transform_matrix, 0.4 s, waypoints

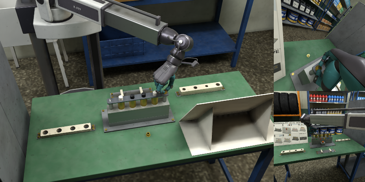R 641 432 149, 2 1 -100, 43 -90 -1, 0, tips 17 35 104, 21 60 104, 7 32 74, -8 28 68, -16 31 58. Base. Camera 1531 130 1014, -72 14 -68, 21 98 -1
matrix: 0.901 0.432 0.017 0.641 0.432 -0.902 0.014 0.432 0.022 -0.005 -1.000 0.149; gripper: 0.000; thumb: 0.017 0.035 0.104; index: 0.021 0.060 0.104; middle: 0.007 0.032 0.074; ring: -0.008 0.028 0.068; little: -0.016 0.031 0.058
base: 0.000 0.000 0.000

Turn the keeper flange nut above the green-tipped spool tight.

matrix: 0.922 0.386 0.013 0.642 0.386 -0.922 0.005 0.431 0.014 0.001 -1.000 0.148; thumb: 0.019 0.044 0.099; index: 0.021 0.050 0.098; middle: 0.007 0.032 0.071; ring: -0.008 0.028 0.065; little: -0.016 0.031 0.057
